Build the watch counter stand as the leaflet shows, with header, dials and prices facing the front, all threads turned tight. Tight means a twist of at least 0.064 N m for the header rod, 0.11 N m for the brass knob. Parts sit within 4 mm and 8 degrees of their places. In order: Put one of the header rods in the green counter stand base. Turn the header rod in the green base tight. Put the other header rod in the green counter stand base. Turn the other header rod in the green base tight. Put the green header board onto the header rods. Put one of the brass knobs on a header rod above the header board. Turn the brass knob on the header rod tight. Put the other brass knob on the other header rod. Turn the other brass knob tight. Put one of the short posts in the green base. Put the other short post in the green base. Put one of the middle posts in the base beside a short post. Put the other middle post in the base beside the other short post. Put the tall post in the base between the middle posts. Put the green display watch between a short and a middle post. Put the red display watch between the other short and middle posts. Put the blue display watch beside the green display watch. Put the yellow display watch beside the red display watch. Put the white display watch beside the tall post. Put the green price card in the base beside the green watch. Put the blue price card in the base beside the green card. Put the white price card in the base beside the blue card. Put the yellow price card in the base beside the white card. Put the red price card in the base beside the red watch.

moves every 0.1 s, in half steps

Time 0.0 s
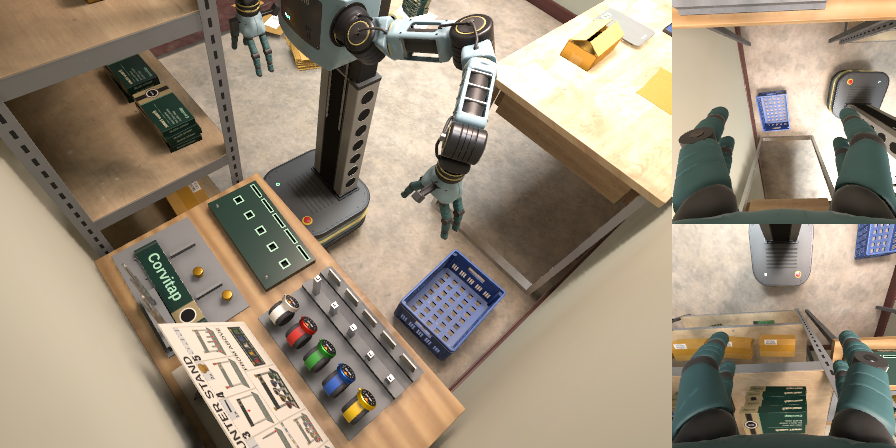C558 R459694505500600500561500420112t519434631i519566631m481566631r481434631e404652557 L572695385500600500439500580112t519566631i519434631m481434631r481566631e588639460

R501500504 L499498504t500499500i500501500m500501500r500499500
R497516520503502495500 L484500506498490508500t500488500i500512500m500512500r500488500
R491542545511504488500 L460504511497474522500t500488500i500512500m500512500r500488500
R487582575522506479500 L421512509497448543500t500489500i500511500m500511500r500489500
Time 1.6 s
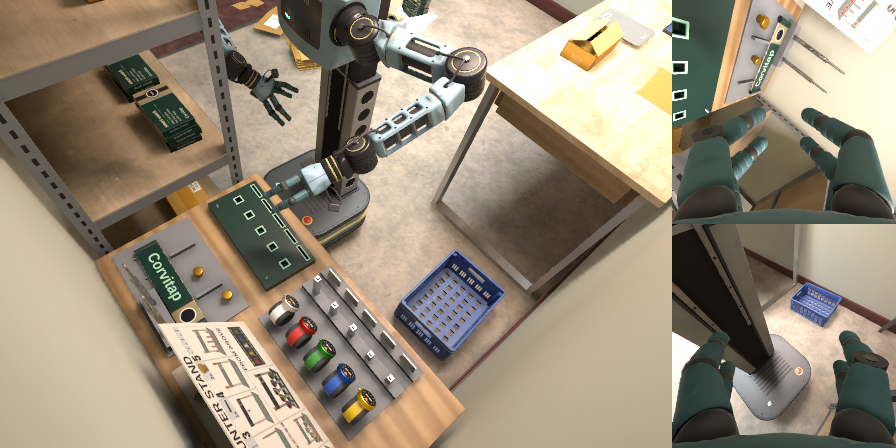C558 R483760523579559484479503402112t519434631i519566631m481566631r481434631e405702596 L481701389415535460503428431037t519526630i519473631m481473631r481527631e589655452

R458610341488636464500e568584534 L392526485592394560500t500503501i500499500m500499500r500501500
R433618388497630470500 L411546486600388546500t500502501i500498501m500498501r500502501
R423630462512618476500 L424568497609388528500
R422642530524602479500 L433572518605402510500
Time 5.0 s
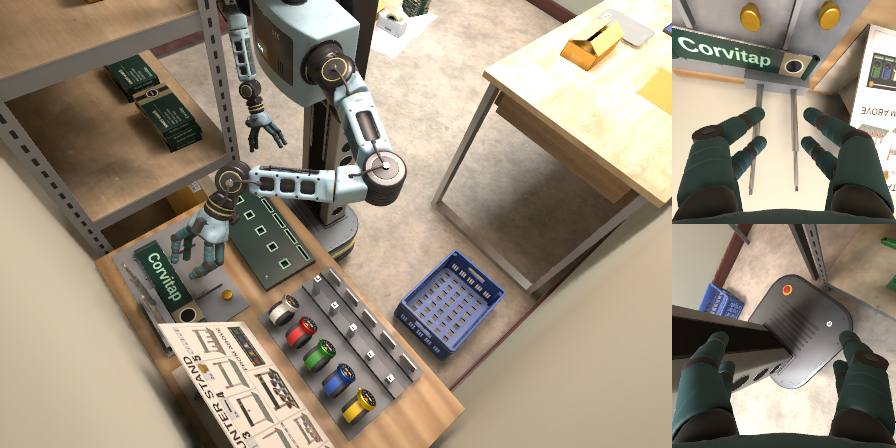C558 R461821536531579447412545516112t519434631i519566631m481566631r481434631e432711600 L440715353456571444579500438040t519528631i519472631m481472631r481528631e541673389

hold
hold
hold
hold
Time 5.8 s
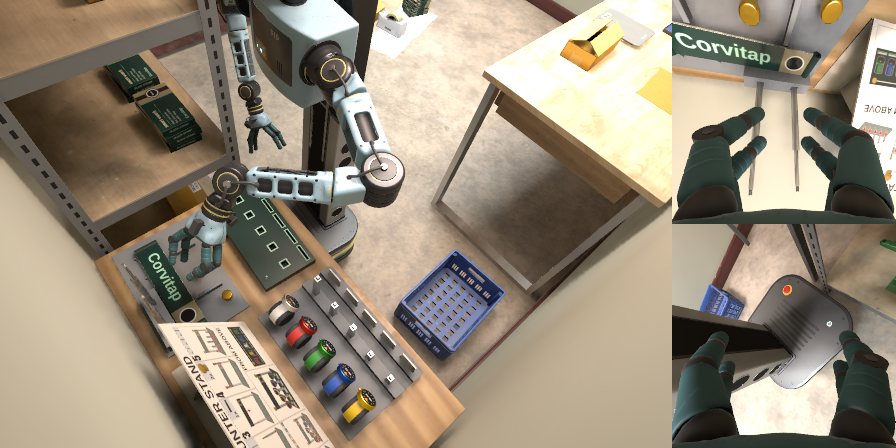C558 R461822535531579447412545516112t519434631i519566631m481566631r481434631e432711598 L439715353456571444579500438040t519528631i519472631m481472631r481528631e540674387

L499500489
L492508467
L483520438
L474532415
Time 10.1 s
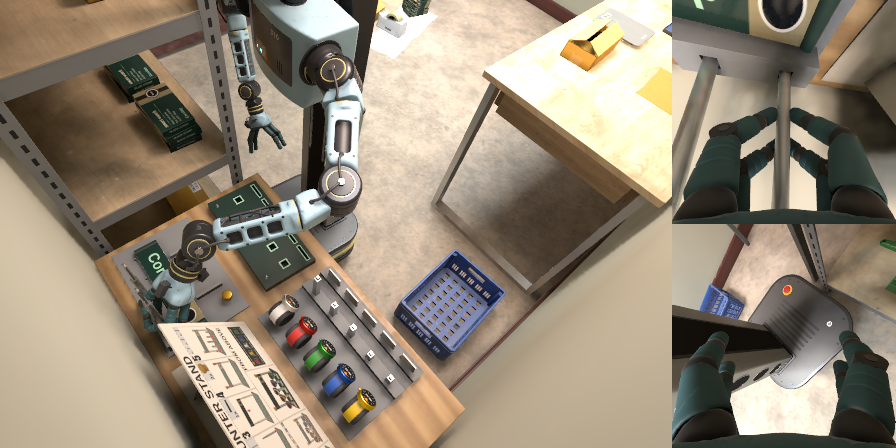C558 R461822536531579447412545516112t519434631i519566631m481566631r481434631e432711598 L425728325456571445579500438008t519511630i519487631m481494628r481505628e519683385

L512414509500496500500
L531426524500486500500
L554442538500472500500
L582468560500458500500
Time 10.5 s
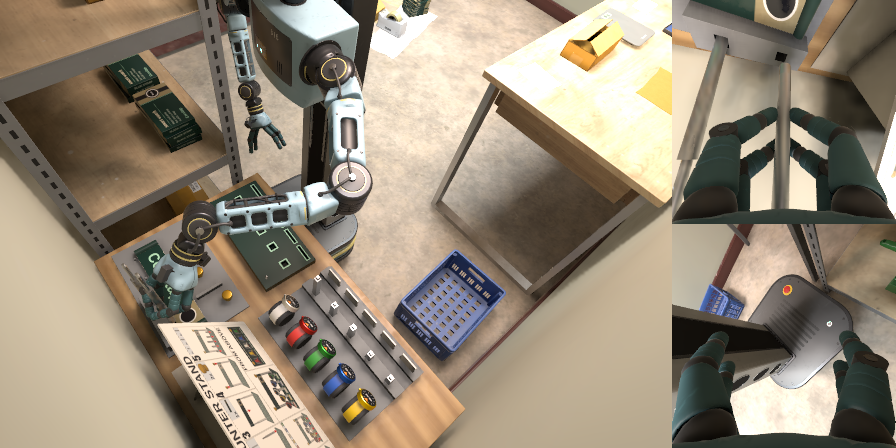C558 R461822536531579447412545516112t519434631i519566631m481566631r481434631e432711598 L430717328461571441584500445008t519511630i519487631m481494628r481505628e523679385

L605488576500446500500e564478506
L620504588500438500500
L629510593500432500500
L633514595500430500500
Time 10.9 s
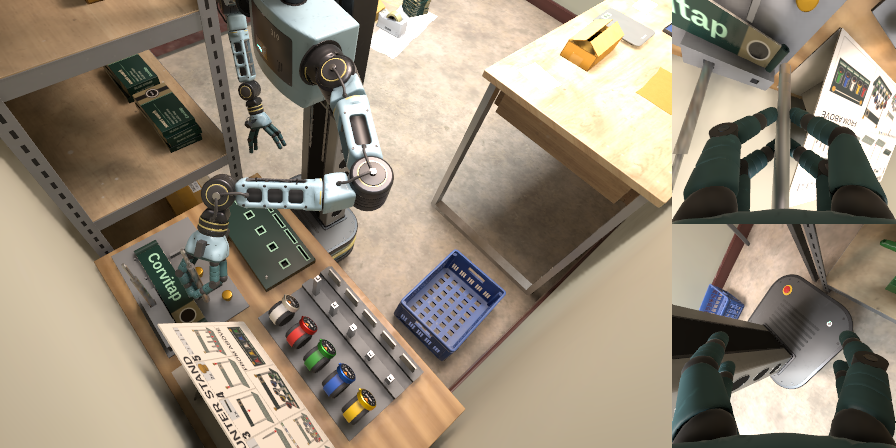C558 R461822536531579447412545516112t519434631i519566631m481566631r481434631e432711598 L449717341482571432597501475008t519511630i519487631m481494628r481505628e534676386

L634516598500428500500
L631518595500430498500
L626522590500432498500
L607530575500436498500
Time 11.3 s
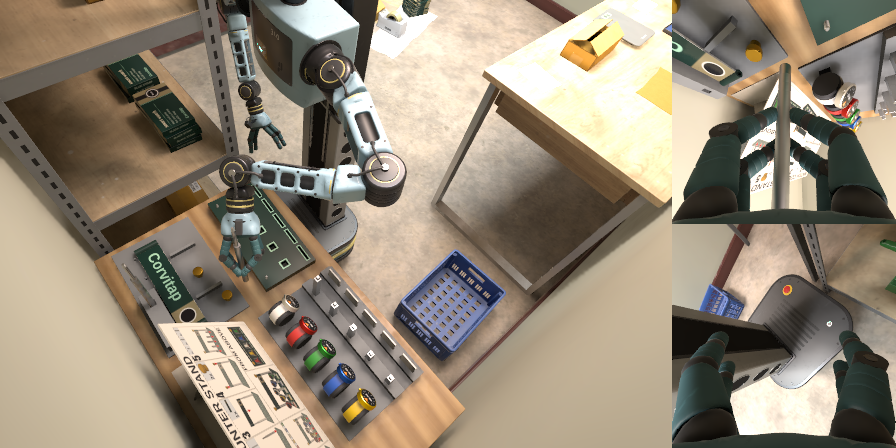C558 R461822536531579447412545516112t519434631i519566631m481566631r481434631e432711598 L470721356508571430599501512008t519511630i519487631m481494628r481505628e541674388

L584538558500444498500
L557538537500456498500
L532534520500470498500
L516522510500482498500i500530482
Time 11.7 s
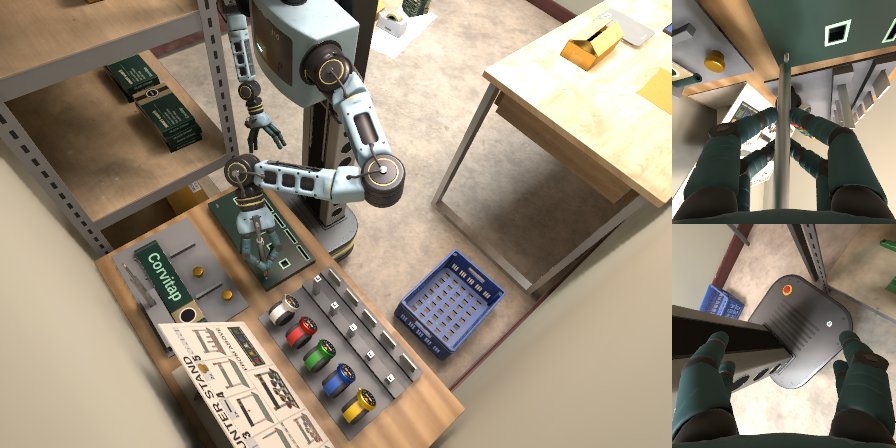C558 R461822536531579447412545516112t519434631i519566631m481566631r481434631e432711598 L479726362524571434594500534008t519511630i519487631m481494628r481505628e541676388

hold
hold
hold
L501500502
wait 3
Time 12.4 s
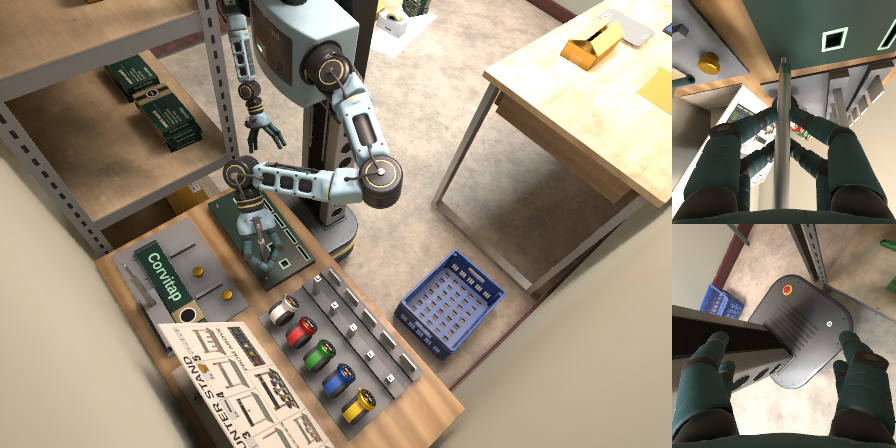C558 R461822536531579447412545516112t519434631i519566631m481566631r481434631e432711598 L480727362526571434593500537008t519511630i519487631m481494628r481505628e540677388

L500500502
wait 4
L502500500500500502500
L502502499501500504500
L505504497
L504510499501500504500
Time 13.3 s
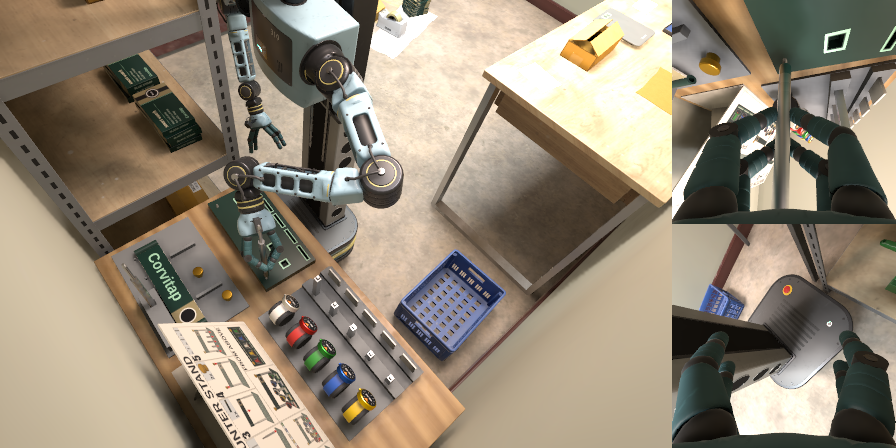C558 R461822536531579447412545516112t519434631i519566631m481566631r481434631e432711598 L480728362525571434593501537008t519511630i519487631m481494628r481505628e541677388

L504512501
L502514500
hold
L500512500
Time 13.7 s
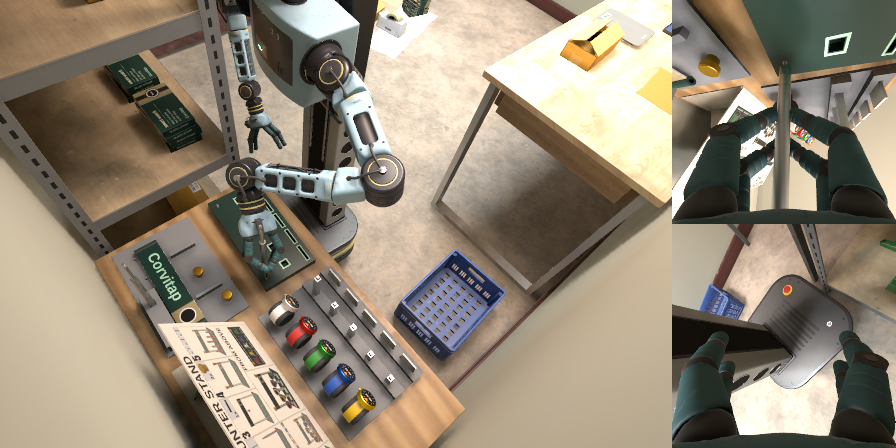C558 R461822536531579447412545516112t519434631i519566631m481566631r481434631e432711598 L480729362524572434593502537008t518511630i519488631m481494628r481505628e541676388

Li500531481m500522486r500478486
hold
hold
hold
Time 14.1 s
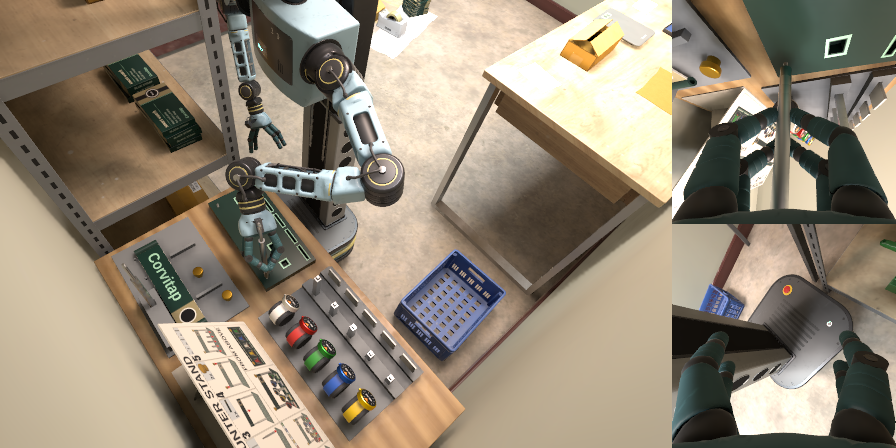C558 R461822536531579447412545516112t519434631i519566631m481566631r481434631e432711598 L480729362524572434593503537008t518512630i519488630m481494628r481505628e541677388

L503504495t501481491i500532480m500523485r500477485
L503500495
L503494495
L500488498
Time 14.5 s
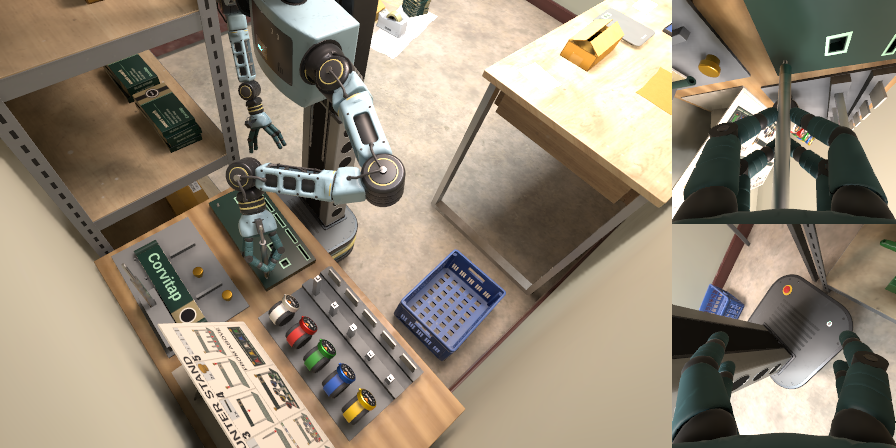C558 R461822536531579447412545516112t519434631i519566631m481566631r481434631e432711598 L480729362524572435593502537008t519512630i519488630m481494628r481505628e542676388

L500488500
hold
hold
hold
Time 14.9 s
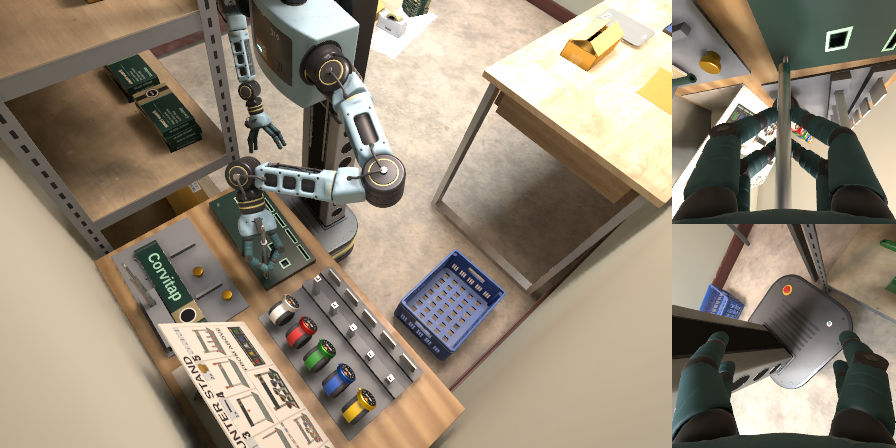C558 R461822536531579447412545516112t519434631i519566631m481566631r481434631e432711598 L480728361524572435593502537008t519512630i519488630m481494628r481505628e542676388

hold
hold
Lt499481491i500531481m500523486r500478486
L500500502499500498500
L500504502
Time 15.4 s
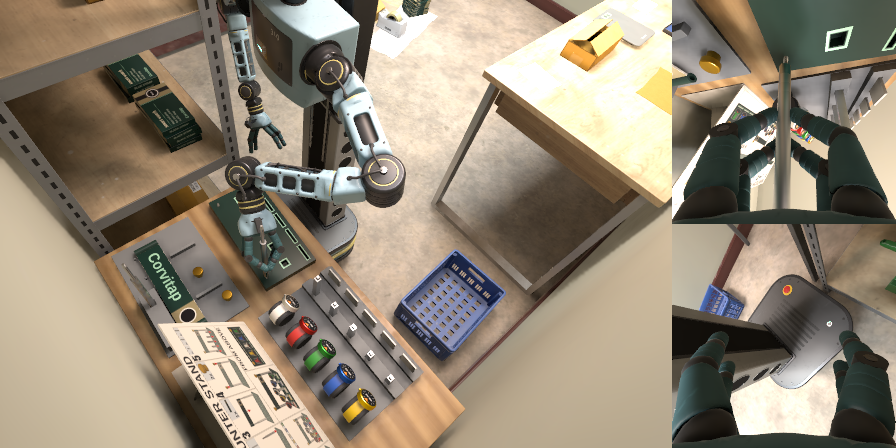C558 R461822536531579447412545516112t519434631i519566631m481566631r481434631e432711598 L480728361524572435593502537008t519512630i519488630m481495628r481505628e542676388

L500506502501500496500
L500510500
L502512500
L501512502
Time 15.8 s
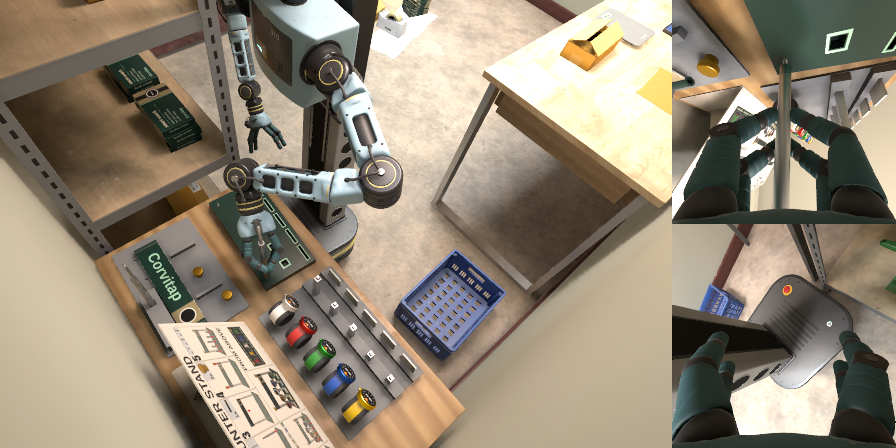C558 R461822536531579447412545516112t519434631i519566631m481566631r481434631e432711598 L480729361526571435593500537008t518512630i519488630m481495628r481505628e541677388

L501510502
hold
hold
hold
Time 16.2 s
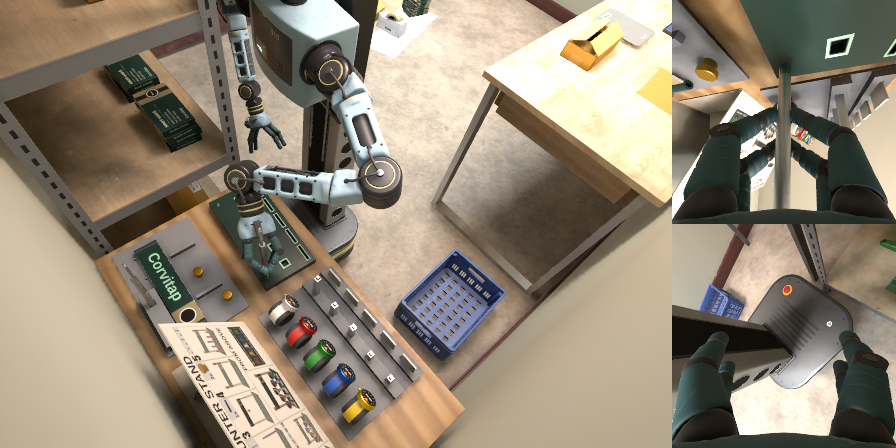C558 R461822536531579447412545516112t519434631i519566631m481566631r481434631e432711598 L480731361525571435593500537008t518512630i519488630m481495628r481505628e540677388

hold
L501500502
L500500500500502500500t500482491i500530481m500522486
L500500500500508500500
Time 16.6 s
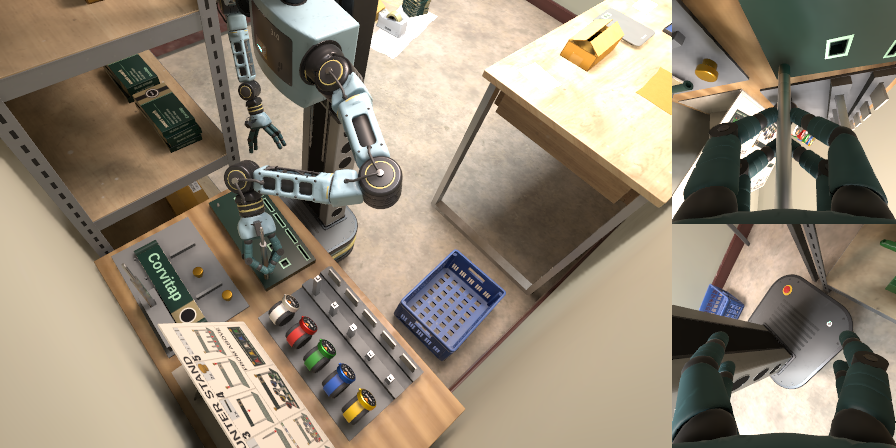C558 R461822536531579447412545516112t519434631i519566631m481566631r481434631e432711598 L480731361525571435593500536008t518512630i519488630m481495628r481505628e541678388

L500500500500520500500
L500500500500540500500
L500500500500560500500
L500500500500576500500
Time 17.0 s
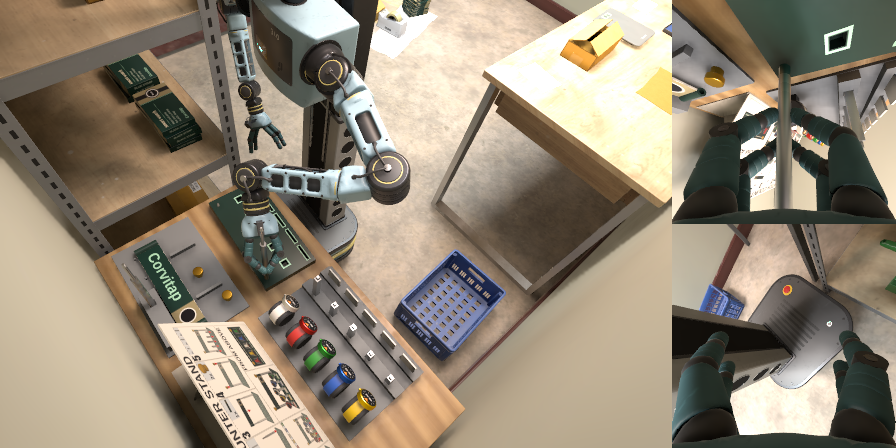C558 R461822536531579447412545516112t519434631i519566631m481566631r481434631e432711598 L480731361517572432597500524008t519512630i519488630m481495628r481505628e546674390

L500500500500582500500
L501500496500576500500t500480491i500531480m500523485r500477485
L502500490500564500500
L506500483500542500500e543464536
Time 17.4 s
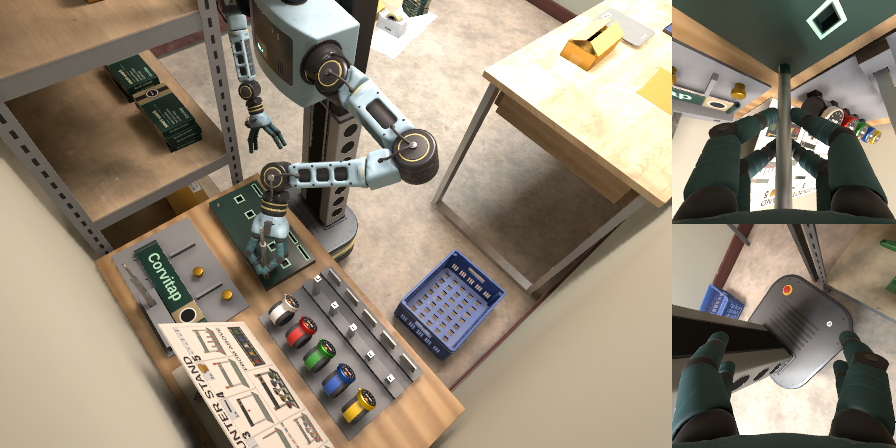C558 R461822536531579447412545516112t519434631i519566631m481566631r481434631e432711598 L479731361487571431598500482008t519512630i519488630m481495628r481505628e558663396

L508500475498524500500e527480523
L509500471t500482492m500523486
L509500473t500487494i500525487m500517490r500483490
Lt500496498i500509496m500506497r500494497
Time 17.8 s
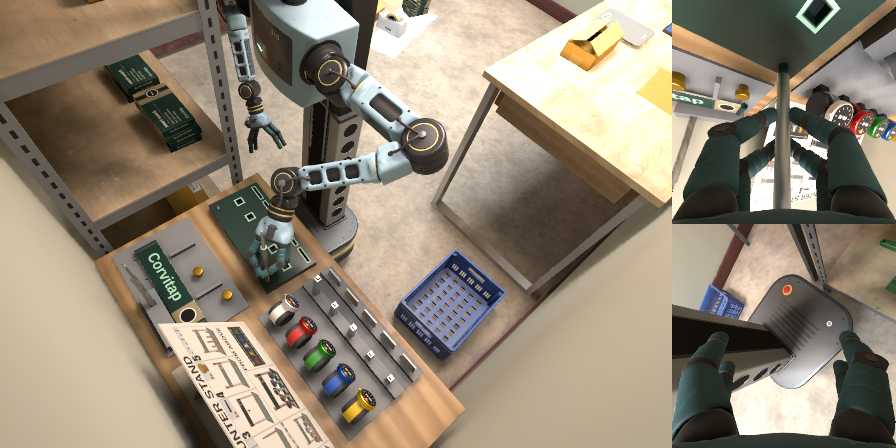C558 R461822536531579447412545516112t519434631i519566631m481566631r481434631e431711599 L479731359477571434595500468008t519511630i519487630m481495628r481505628e561661399

Lt500501500i500499500m500499500r500501500
Lt500504500i500498500m500497500r500503500
Lt500506501i500497500m500495500r500505500
Lt500510501i500492500m500488502r500512502
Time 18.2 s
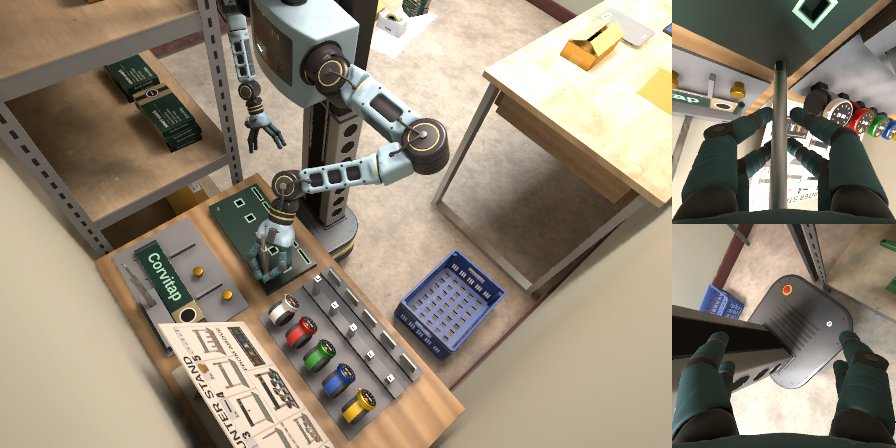C558 R461822536531579447412545516112t519434631i519566631m481566631r481434631e431711598 L480731357477571433595500468016t519514630i519482631m481491628r481508628e562660400

L502500500i500492500m500488502r500513502
Li500494500m500490502r500511502
Lt499502500i500499500m500494501
Li500501500m500496501r500504501
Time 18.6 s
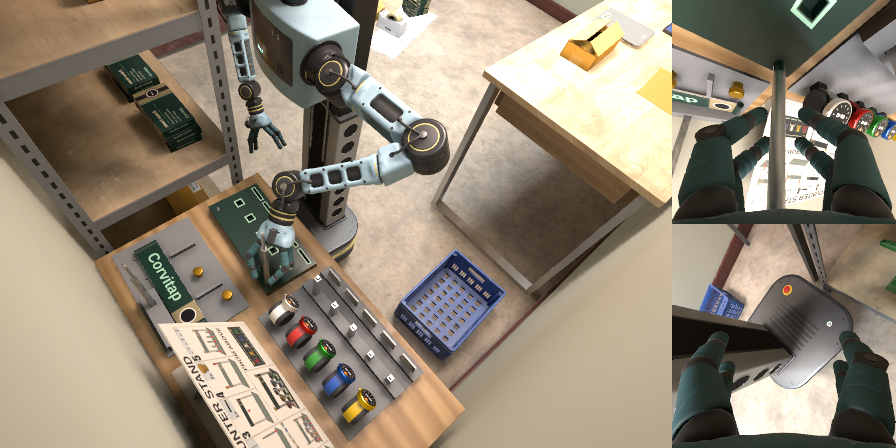C558 R461822536531579447412545516112t519434631i519566631m481566631r481434631e431711598 L480731357478571433595500468031t519522631i519475631m481479630r481521631e562660400

Li500502500
Lt500501500
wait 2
L500486502
L500468502
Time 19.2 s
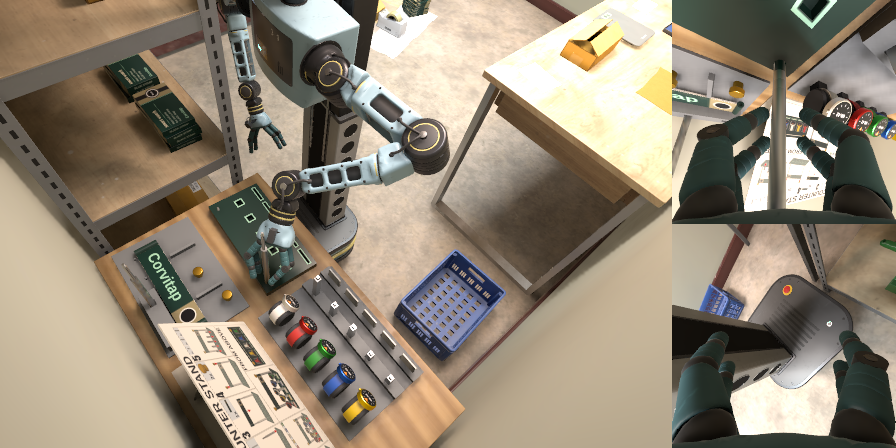C558 R461822536531579447412545516112t519434631i519566631m481566631r481434631e431711598 L480731357478571433595500468030t518523631i519477631m481477631r481523631e562660400

L499438504
L499412506
L496390507
L496384507504498501500
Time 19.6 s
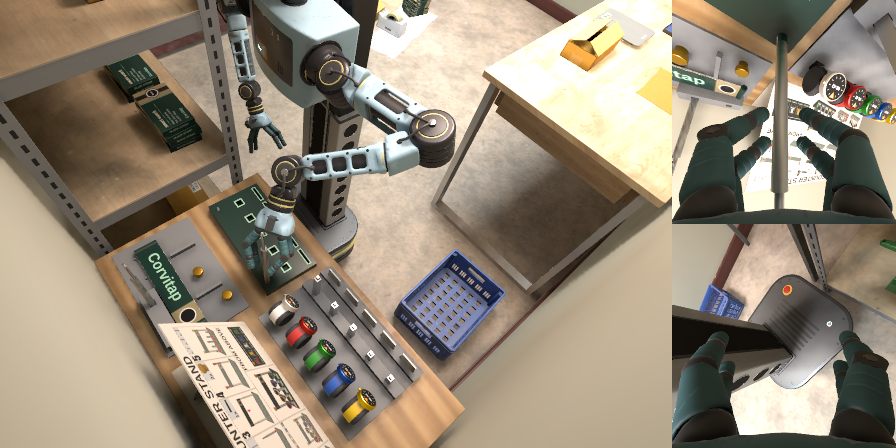C558 R461822536531579447412545516112t519434631i519566631m481566631r481434631e431711598 L479716357478571433595500468030t518523631i519477631m481477631r481523631e564657403

L499396504514490501500
L500418500528482505500
L502450492548468504500
L501480488567456505500
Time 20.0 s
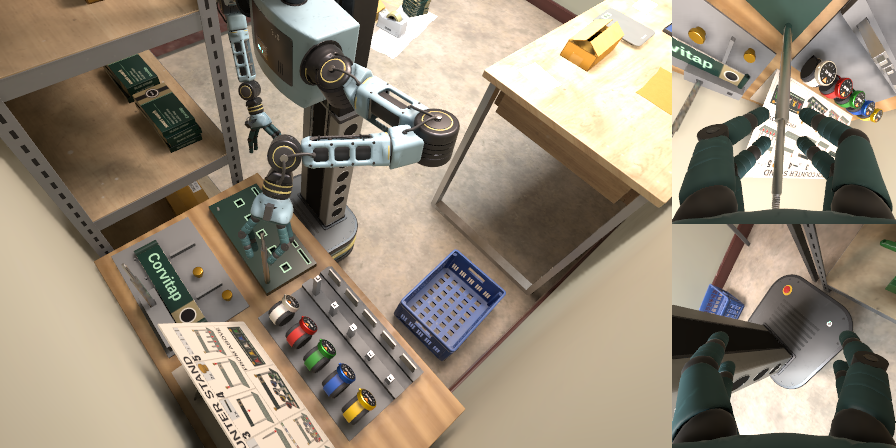C558 R461822536530579447412545516112t519434631i519566631m481566631r481434631e431711598 L480705358482579441597505477030t518523631i519477631m481477631r481523631e565657403

L501500486581450500500
L501510488585446497500t500495500i500504500m500504500r500496500
L504512493582438496500
L507512498571424497500t500499500i500503499m500503499r500497499
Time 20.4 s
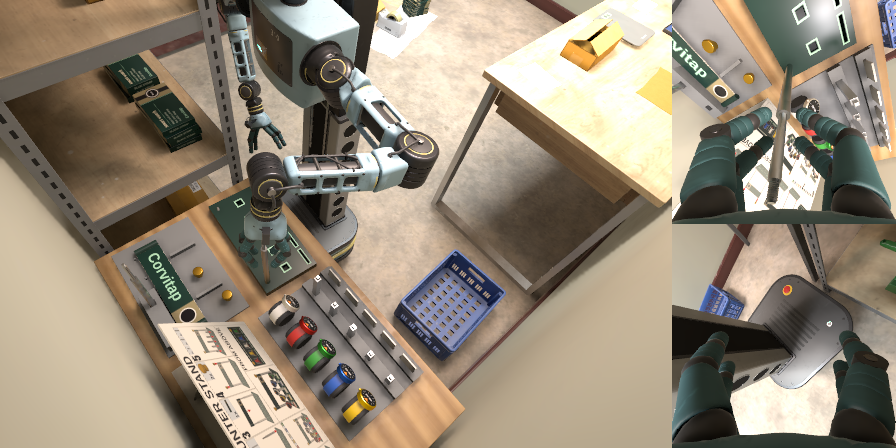C558 R461822536531579447412545516112t519434631i519566631m481566631r481434631e431711598 L481706356496598483599507515023t518519631i519480631m481480631r481520631e554664394

L514508503549400500500t500496499i500509498m500509498r500491498
L518504511529376501500t500498499i500503499m500503499r500496499
L518502517512356501500t500495499i500507498m500507498r500493498
L517500521504346501500t500501501i500497501m500497501r500503501
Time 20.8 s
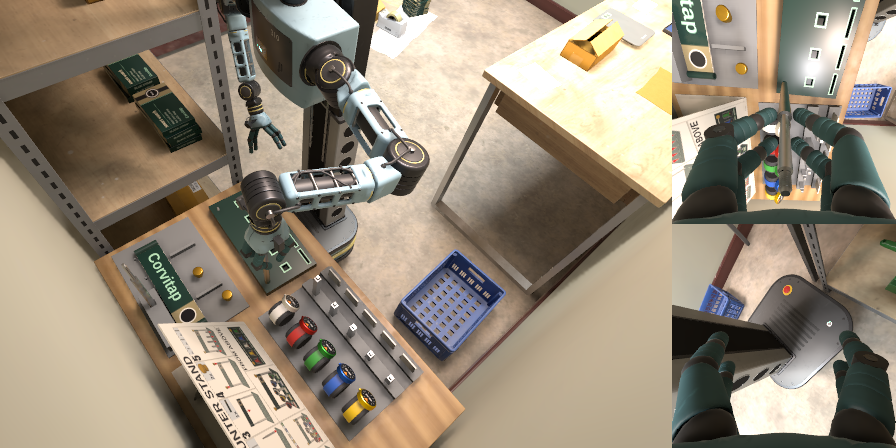C558 R461822536531579447412545516112t519434631i519566631m481566631r481434631e431711598 L483707357500600500567500574014t518516630i519486629m481486629r481514630e550667391

L513498524500342500500r500504501
L508498525500340502500
L504498526500340502500
L497500526500340500500
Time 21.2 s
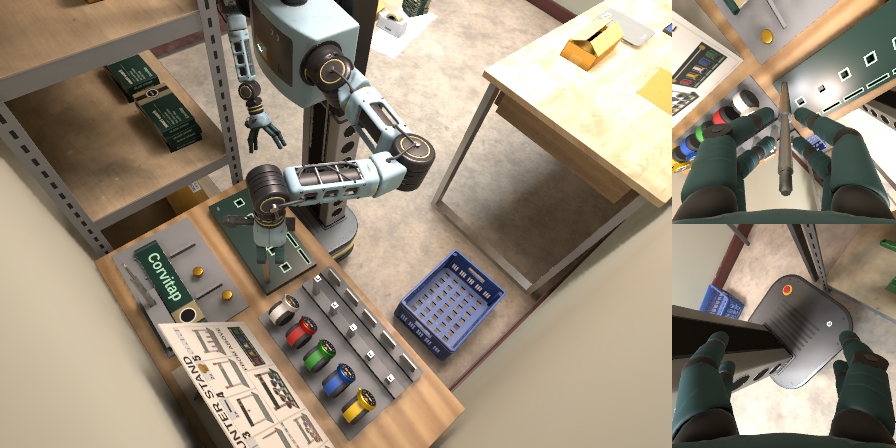C558 R461822536531579447412545516112t519434631i519566631m481566631r481434631e431711598 L484707361500600500486500599020t518518631i519482631m481482631r481518631e552665393

L492498525500338500500
L486500523500342500500t500495500i500504500m500504500r500496500
L485500519500362500500
L488500514500396500500t500495500i500504500m500504500r500496500
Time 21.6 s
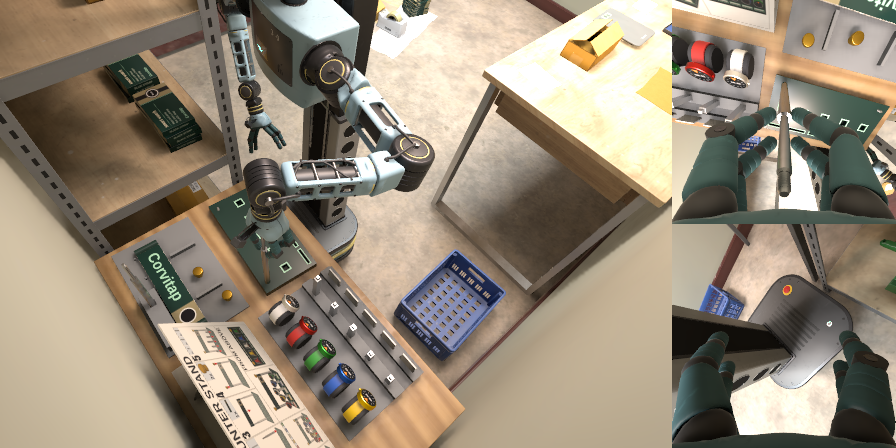C558 R461822536531579447412545516112t519434631i519566631m481566631r481434631e431711598 L482707364500600500418500557013t518514631i519485631m481485631r481515631e552665393

L497498505500458500500t500498500i500501500m500501500r500499500
L504498499500520500500t500496498i500506498m500506498r500494498
L512498493500578500500t500492496i500512495m500511495r500489495
L516498487500616500500t500490496i500515494m500514494r500486494
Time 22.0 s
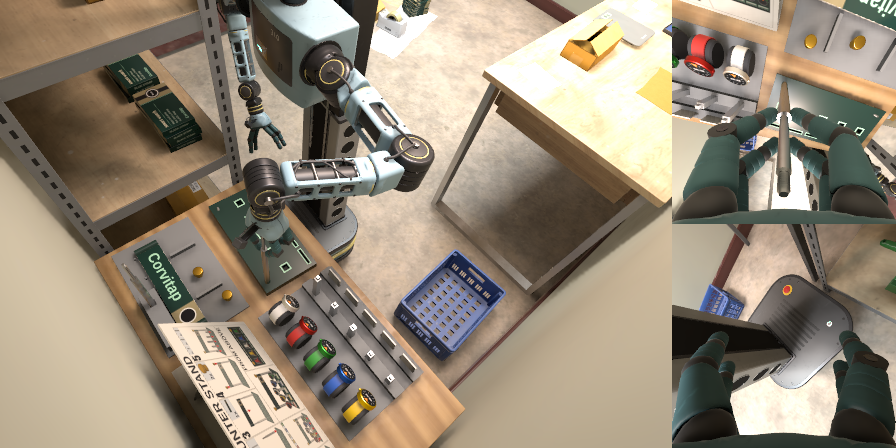C558 R461822536531579447412545516112t519434631i519566631m481566631r481434631e431711598 L483707364500600500424500565010t518513631i519487630m481493628r481508628e552665393

L515498483500638500500t500491496
L511498480500646500500t500489496i500514494
L507498479500648500500m500507497
L503498478500648500500
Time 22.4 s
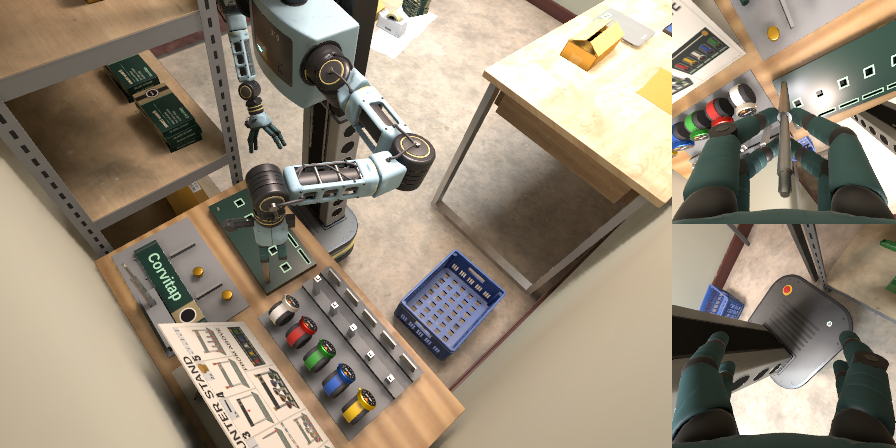C558 R461822536531579447412545516112t519434631i519566631m481566631r481434631e431711598 L484707361500600500493500600009t518513631i519488630m481494628r481506627e553665393

L497498479500648500500
L493498478500648500500
L488498481500650500500
L485498484500650500500e480508489
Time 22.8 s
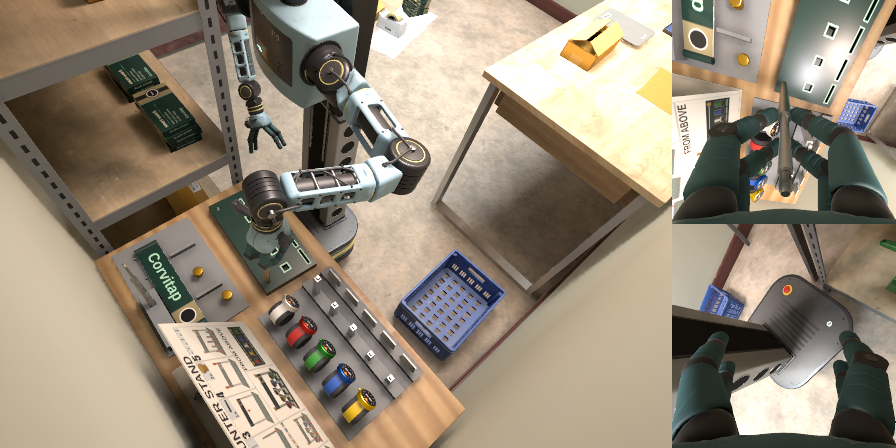C558 R461822536531579447412545516112t519434631i519566631m481566631r481434631e431711598 L483707357500600500568500573009t519513631i519488630m481494628r481506627e550667391

L483498487500650500500e481506487
Re506498500 L480498491500648500500e480504491
L478498497500648500500
L477498500500648500500
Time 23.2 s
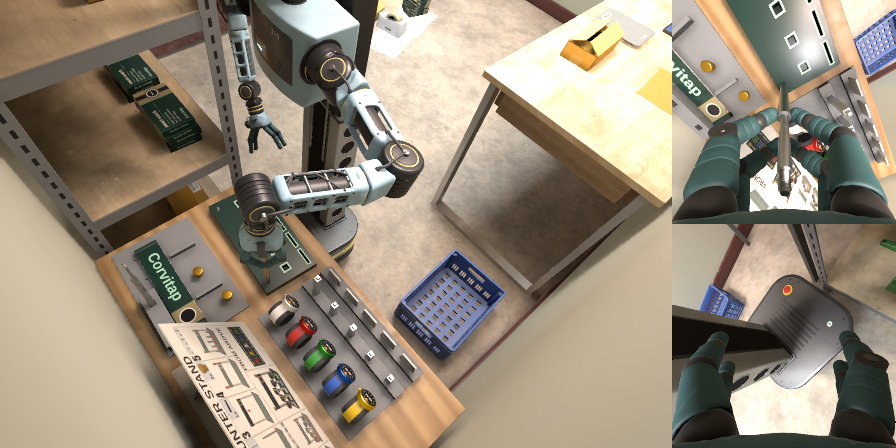C558 R461822536531579447412545516112t519434631i519566631m481566631r481434631e432710598 L480707356500600500600500500009t519512631i519487630m481494628r481506627e547668390

L478498507500650500500
L479498511500650500500
L482498516500650500500
L485498519500650500500
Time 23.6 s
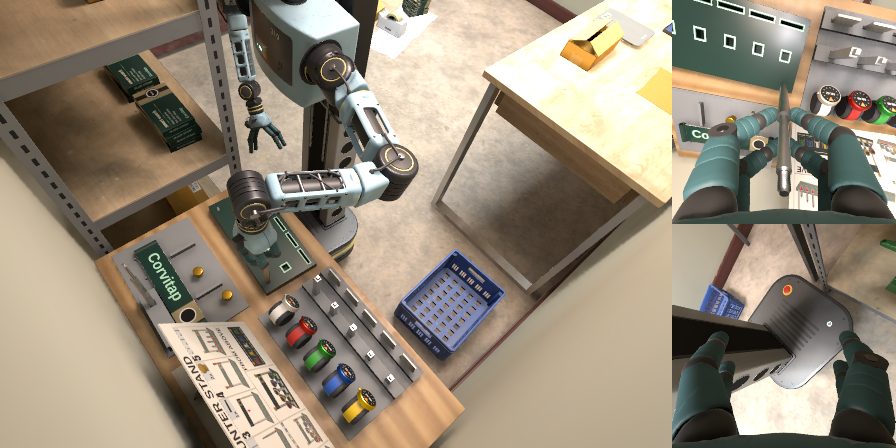C558 R461822536531579447412545516112t519434631i519566631m481566631r481434631e432710598 L476707357500600500568500427009t519512631i519487630m481494628r481506627e544669389

L488498522500648500500
L492498523500648500500
L498498524500648500500
L504498526500650500500t500491496m500506497
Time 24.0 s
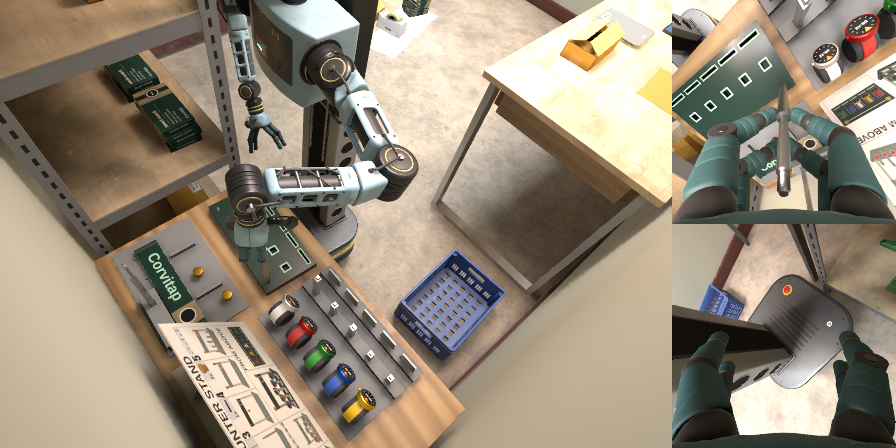C558 R461822536531579447412545516112t519434631i519566631m481566631r481434631e432710598 L475707361500600500493500400009t519512631i519487630m481494628r481506627e544669389

L508498525500650500500
L511498523500646500500
L514498518500630500500
L513498514500608500500
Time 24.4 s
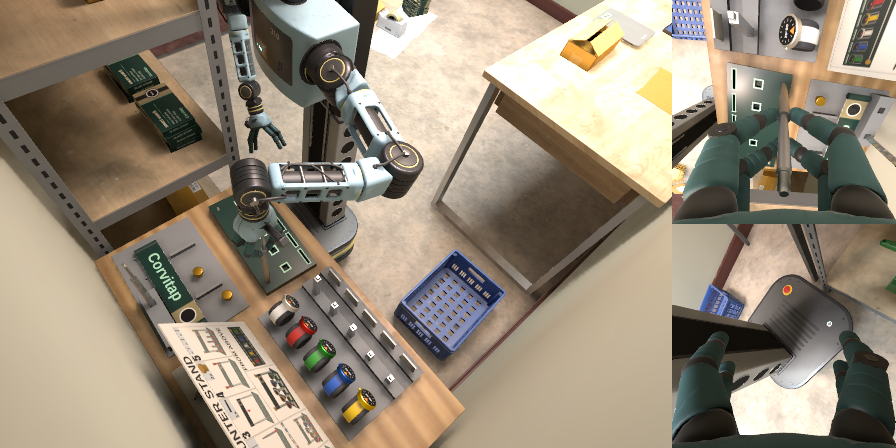C558 R461822536531579447412545516112t519434631i519566631m481566631r481434631e432710598 L477707364500600500425500433009t519512631i519487630m481494628r481506627e547668390

L510498509500572500500
hold
hold
hold
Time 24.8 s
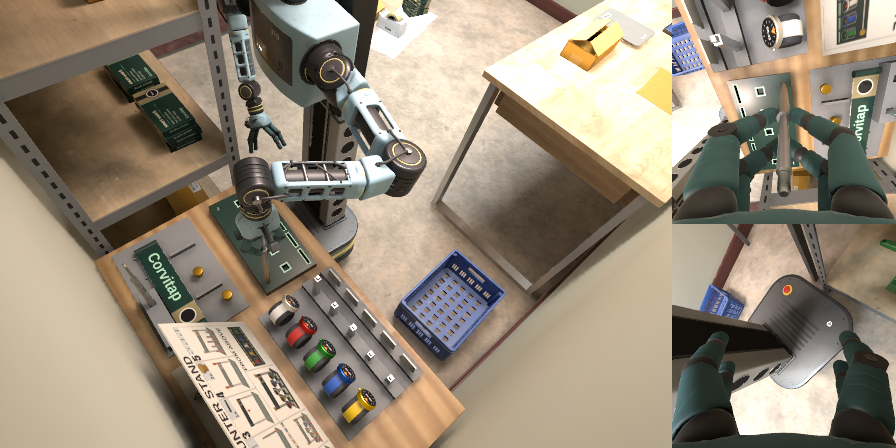C558 R461822536531579447412545516112t519434631i519566631m481566631r481434631e432710598 L477707365500600500412500453009t519512631i519487630m481494628r481506627e548667390

hold
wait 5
L498498500500472500500t500495498i500508497m500504498r500496498
L495498497500442500500t500501500i500501500m500499500r500499500
L490498489500402500500t500502500i500498500m500498500r500502500
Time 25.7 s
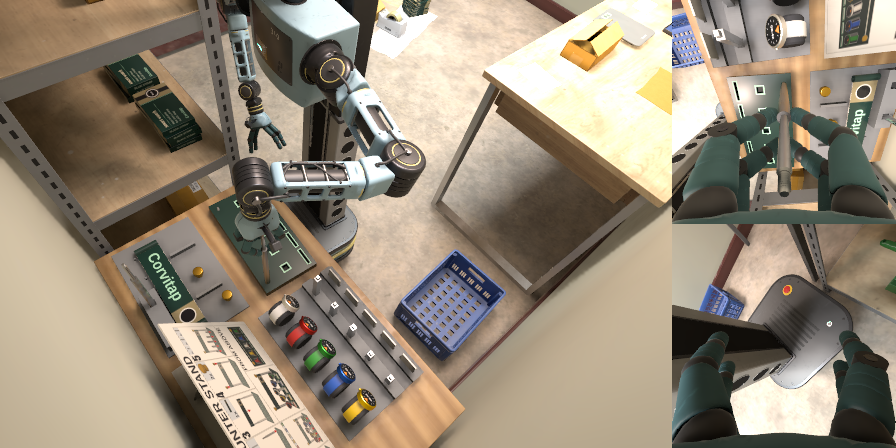C558 R461822536531579447412545516112t519434631i519566631m481566631r481434631e432710598 L477707364500600500418500443011t519513631i519487631m481493628r481506628e548668390

L489498485500376500500t500504500i500496500m500496500r500504500
L490498481500358500500r500504500
L493498480500350500500
L497498479500348500500t500501500m500495502r500505502
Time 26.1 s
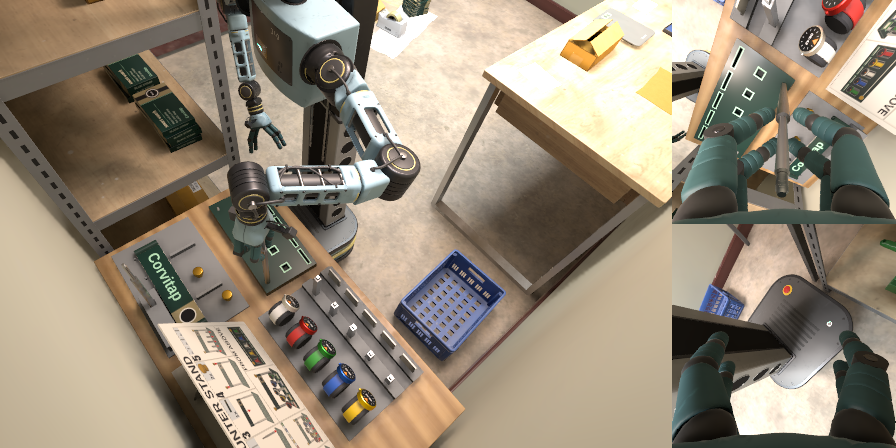C558 R461822536531579447412545516112t519434631i519566631m481566631r481434631e432710598 L475707361500600500476500403018t519517631i519483631m481490628r481510628e545669389

L503500478500346500500t500501500i500499500m500494502r500506502
L507500479500346500500t500501500m500494502r500506502
L513498483500346500500m500495502r500505502
L516498485500346500500
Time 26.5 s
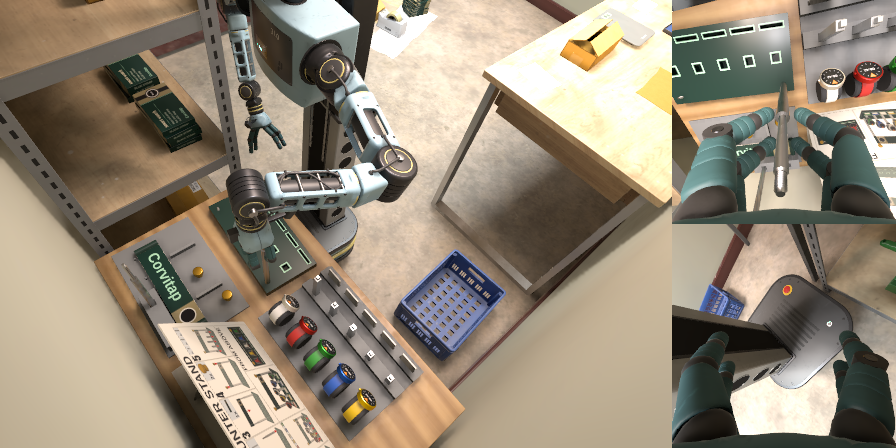C558 R461822536531579447412545516112t519434631i519566631m481566631r481434631e432710598 L476707358500600500557500418020t519518631i519482631m481484630r481516630e544670389

L519498488500346500500
L523498491500346500500
L526498496500346500500i500499500
L526498503500348500500
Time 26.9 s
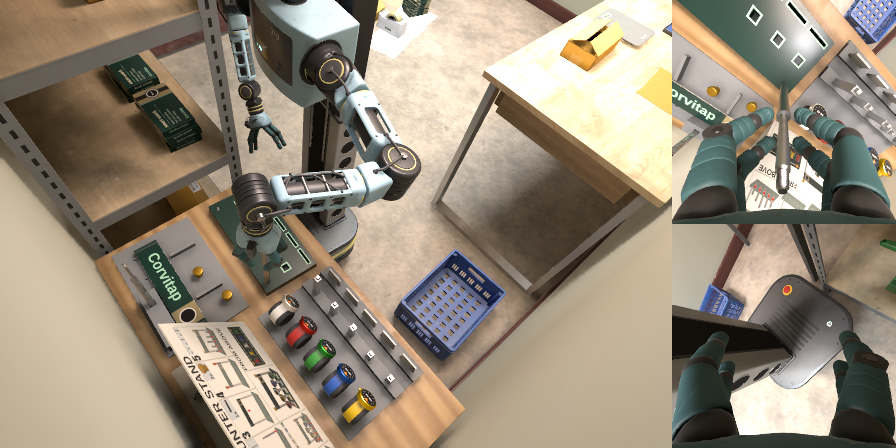C558 R461822536531579447412545516112t519434631i519566631m481566631r481434631e432710598 L479707356500600500599500489020t519518631i519482631m481482631r481518631e546669389

L525498506500348500500
L522498512500346500500
L520498518500346500500
L515498520500346500500
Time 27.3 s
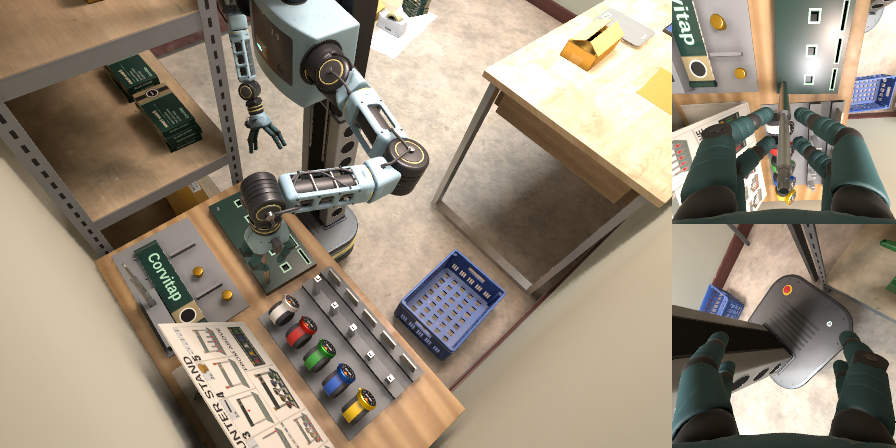C558 R461822536531579447412545516112t519434631i519566631m481566631r481434631e432710598 L483707357500600500575500567021t519518631i519481631m481482631r481518631e550666391

L513498524500346500500
L508498525500346500500
L504498526500346500500
L498500524500346500500
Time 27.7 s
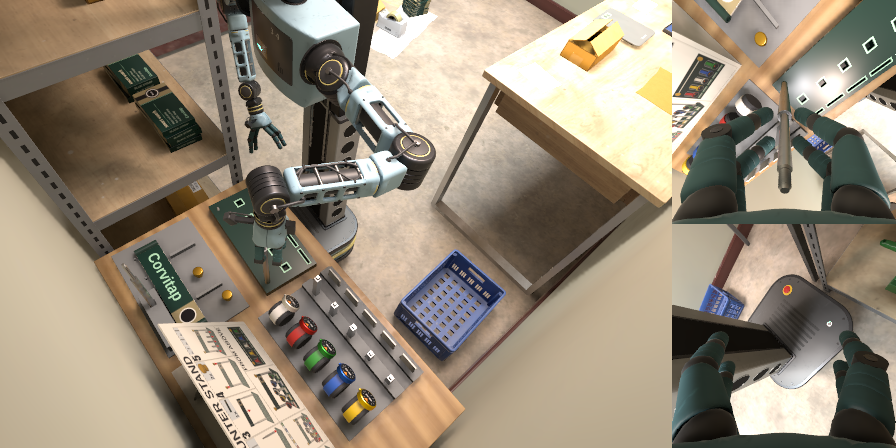C558 R461822536531579447412545516112t519434631i519566631m481566631r481434631e432710598 L485707361500600500499500600021t519518631i519481631m481482631r481518631e553664393

L492500525500346500500
L486500523500346500500
L484498521500350500500t500496500i500504500m500505500r500495500
L484498515500366502500
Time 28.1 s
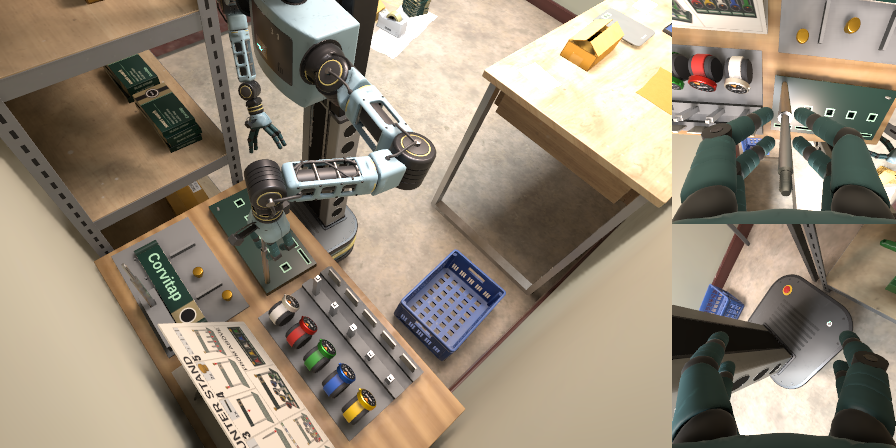C558 R461822536531579447412545516112t519434631i519566631m481566631r481434631e432710598 L483707364500600500425500566019t519517631i519482631m481483631r481517631e552664393

L485498511500392502500t500496500i500504500m500505500r500495500
L495500505500454500500t500497500i500504500
L504500501500518500500t500498499i500502499m500503499r500497499
L514500495500578500500t500495498i500507497m500508497r500492497
